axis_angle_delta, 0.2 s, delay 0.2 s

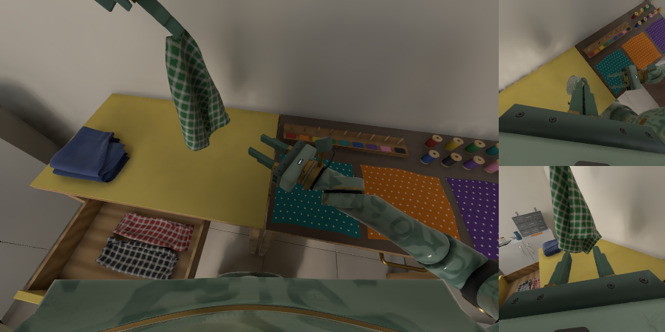R 439 -25 948, 61 79 -3, 79 -61 0, 41. L 525 128 1164, 30 -50 -81, -86 -51 0, 2. Base. Head 0 58. Camera 156 0 1306, 53 0 -85, 0 -100 0

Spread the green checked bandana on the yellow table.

right position: 0.4 2.0 0.0; rotation: -0.01 -0.03 -1.00 9.5
left position: 1.0 -0.3 0.0; rotation: -0.01 0.01 1.00 12.9; gripper: 0.0
base: 0.0 0.0 0.0
